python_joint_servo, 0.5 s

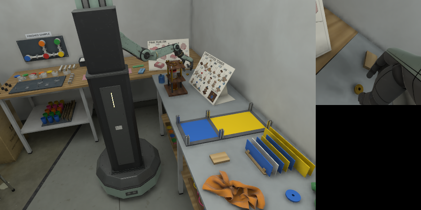R joints 61 42 49 -21 -59 37, 411 -683 61, 0 0 -100, -3 -100 0, 26, tips 19 25 149, 20 87 150, 8 52 89, -13 48 80. Torso joints 647. Base. Camera -1389 -131 885, 83 -11 -54, -18 -98 -7
arm.servo_j([1.058, 0.732, 0.847, -0.371, -1.033, 0.645])
arm.gripper.move(0.026)
arm.move_thumb(0.019, 0.025, 0.149)
arm.move_index(0.020, 0.087, 0.150)
arm.move_middle(0.008, 0.052, 0.089)
arm.move_ring(-0.013, 0.048, 0.080)
torso.move(0.647)
base.move(0.000, 0.000, 0.000)

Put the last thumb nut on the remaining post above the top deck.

arm.servo_j([1.058, 0.729, 0.879, -0.365, -1.059, 0.633])
arm.move_middle(0.008, 0.052, 0.090)
torso.move(0.616)
